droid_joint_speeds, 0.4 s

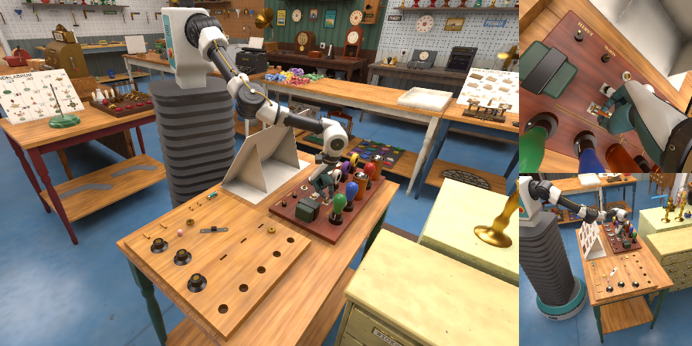R joints 8 53 54 59 -80 -143, 278 -677 22, 23 -46 -86, -32 79 -52, 1, tips 16 35 124, 16 56 125, 6 45 63, -10 42 56, -22 42 51. Torso joints 445. Base. Camera -312 -1276 597, 39 76 -51, 90 -45 1

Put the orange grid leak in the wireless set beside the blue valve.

[0.12, -0.07, -0.18, -0.09, 0.03, -0.11, 1.00, 0.001, 0.018, -0.009, 0.004, -0.015, -0.008, 0.000, 0.000, -0.003, 0.000, 0.000, 0.000, 0.000, 0.000, 0.000, 0.000, 0.000, 0.000, 0.000]
